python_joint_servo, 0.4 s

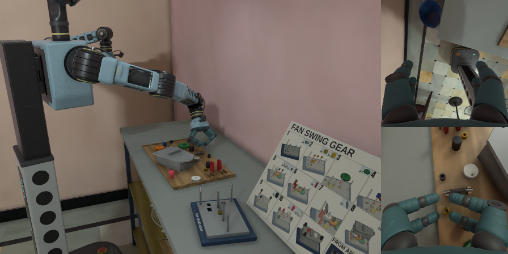R joints 72 7 -102 40 69 -94 -124, 541 -220 35, -16 -53 -84, -96 30 -1, 13, tips 19 -15 109, 19 14 109, -19 15 109, -19 -16 109. L joints 114 89 -96 130 -78 103 -48, 342 336 297, 0 0 -100, 0 -100 0, 112, tips 19 66 131, 19 -66 131, -19 -66 131, -19 66 131. Torso joints 745. Base. Camera -240 -1246 555, 54 78 -31, 82 -57 -1
right.servo_j([1.249, 0.129, -1.780, 0.706, 1.199, -1.638, -2.161])
right.gripper.move(0.013)
right.move_thumb(0.019, -0.015, 0.109)
right.move_index(0.019, 0.014, 0.109)
right.move_middle(-0.019, 0.015, 0.109)
right.move_ring(-0.019, -0.016, 0.109)
left.servo_j([1.982, 1.557, -1.674, 2.262, -1.367, 1.802, -0.843])
left.gripper.move(0.112)
left.move_thumb(0.019, 0.066, 0.131)
left.move_index(0.019, -0.066, 0.131)
left.move_middle(-0.019, -0.066, 0.131)
left.move_ring(-0.019, 0.066, 0.131)
torso.move(0.745)
base.move(0.000, 0.000, 0.000)

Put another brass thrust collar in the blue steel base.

right.servo_j([1.223, 0.323, -1.562, 0.807, 1.387, -1.469, -1.619])
right.gripper.move(0.020)
right.move_thumb(0.019, -0.018, 0.110)
right.move_index(0.019, 0.018, 0.110)
right.move_middle(-0.019, 0.019, 0.109)
right.move_ring(-0.019, -0.018, 0.109)
left.servo_j([1.981, 1.557, -1.675, 2.264, -1.367, 1.801, -0.841])
